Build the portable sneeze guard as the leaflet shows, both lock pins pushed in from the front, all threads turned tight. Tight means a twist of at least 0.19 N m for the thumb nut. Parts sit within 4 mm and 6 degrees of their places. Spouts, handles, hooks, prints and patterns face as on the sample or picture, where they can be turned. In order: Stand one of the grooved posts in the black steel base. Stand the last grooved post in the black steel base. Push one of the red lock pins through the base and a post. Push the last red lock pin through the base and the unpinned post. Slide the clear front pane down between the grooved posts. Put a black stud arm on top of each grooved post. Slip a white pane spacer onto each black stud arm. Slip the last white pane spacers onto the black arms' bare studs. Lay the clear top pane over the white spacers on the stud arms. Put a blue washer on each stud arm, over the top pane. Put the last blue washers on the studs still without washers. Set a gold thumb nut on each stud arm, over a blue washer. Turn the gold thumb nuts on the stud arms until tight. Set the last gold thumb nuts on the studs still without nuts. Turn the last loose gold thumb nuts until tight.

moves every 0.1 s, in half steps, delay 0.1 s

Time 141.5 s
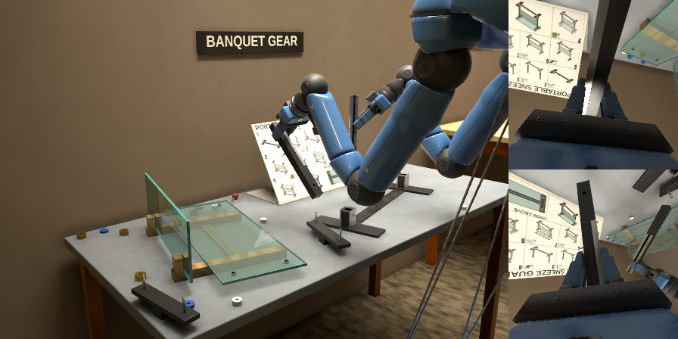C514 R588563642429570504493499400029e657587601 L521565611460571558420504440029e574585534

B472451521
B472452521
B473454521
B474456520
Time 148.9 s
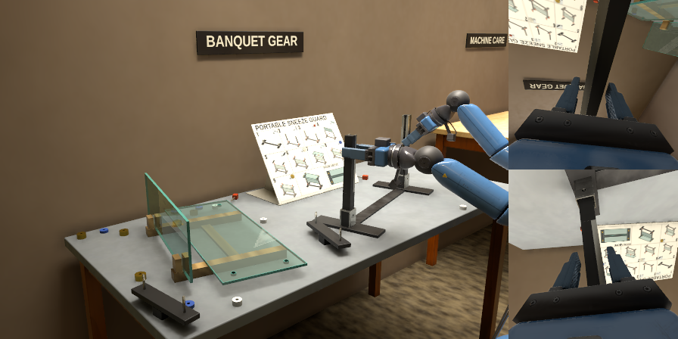C514 R642585674444570544439500421048e720594605 L567570581420500560440501420047e674598501

hold
hold
hold
hold
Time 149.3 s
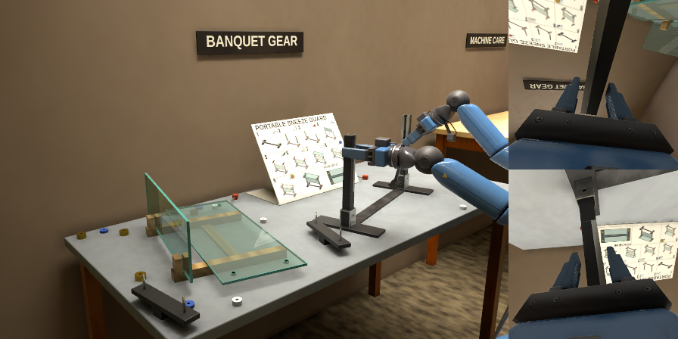C514 R642585674444570544438500421048e720594605 L567570581420500560440501420047e674598501

L498498501
hold
L500500500
hold
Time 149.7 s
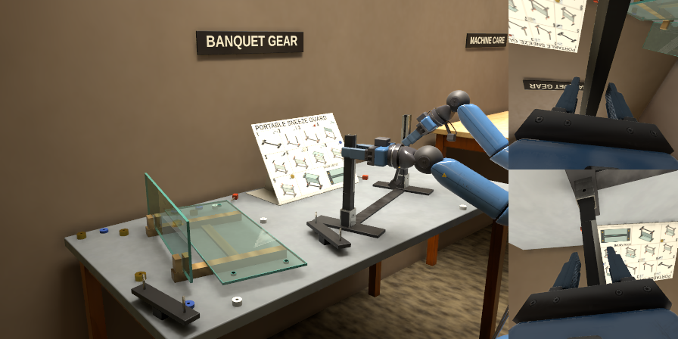C514 R642585674444570544438500421048e720594605 L567570581420500560440501420047e674598501

hold
hold
hold
hold
hold
